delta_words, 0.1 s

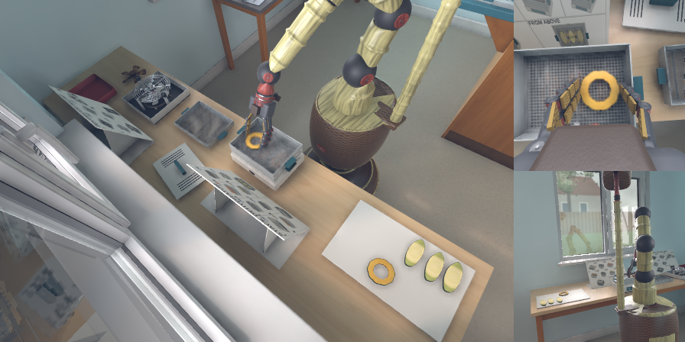R -111 918 693, -28 91 -31, -74 0 68, 83. Base. Camera 1780, -10 86 50, 99 11 0

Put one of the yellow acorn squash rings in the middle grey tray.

R right 0 tipaway 0 open 15
